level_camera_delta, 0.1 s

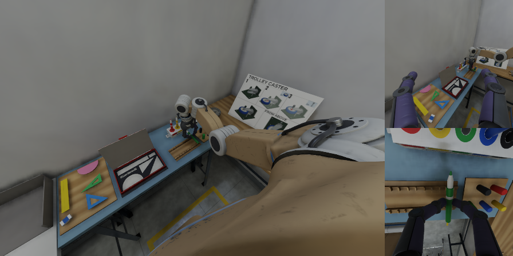R -4 576 492, 15 99 5, 76 -15 63, 8, tips 0 -12 146, 0 13 146. L -435 273 -14, 26 7 96, 96 -8 -25, 126, tips 0 75 146, 0 -74 147. Base. Head -37 46. Camera 1499, 0 72 69, 100 0 0

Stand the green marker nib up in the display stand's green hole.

R500486498506499504492t500514493i500479490 L500500500500500500500 B500500500 E500499
